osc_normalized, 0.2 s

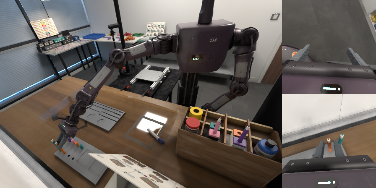R 566 -800 997, 60 -48 -64, -62 -78 0, 28. L 18 270 615, -20 66 -72, 71 60 36, 110. Base. Camera 906 -270 1576, -79 -13 -60, -9 99 -10

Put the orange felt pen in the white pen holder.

[0.014, -0.012, -0.017, 0.000, 0.000, 0.000, 0.50, 0.000, 0.000, 0.000, 0.000, 0.000, 0.000, -1.00, 0.000, 0.000, 0.000]
